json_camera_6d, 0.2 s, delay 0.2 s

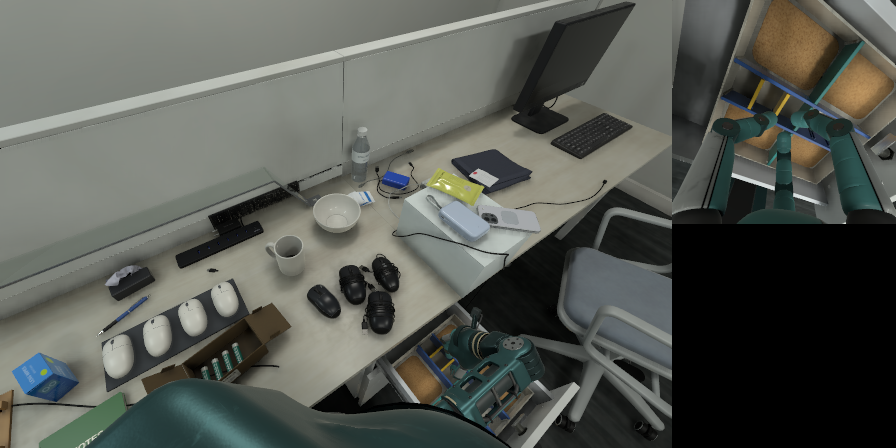R 322 368 774, 2 65 76, 58 62 -54, 21, tips 0 -18 153, 16 9 153, -16 9 153. Base. Head 41 49. Camera 1471, 0 -65 -76
{"arm": {"position": [0.322, 0.368, 0.774], "rotation": [0.815, -0.451, 0.363, 0.579, 0.615, -0.535], "gripper": 0.021, "thumb": [0.000, -0.018, 0.153], "index": [0.016, 0.009, 0.153], "middle": [-0.016, 0.009, 0.153]}, "base": [0.000, 0.000, 0.000], "head": [0.718, 0.858]}

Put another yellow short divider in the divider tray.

{"arm": {"position": [0.321, 0.357, 0.761], "rotation": [0.815, -0.450, 0.364, 0.579, 0.615, -0.536], "gripper": 0.021, "thumb": [0.000, -0.018, 0.153], "index": [0.017, 0.009, 0.153], "middle": [-0.017, 0.010, 0.153]}, "base": [0.000, 0.000, 0.000], "head": [0.717, 0.858]}
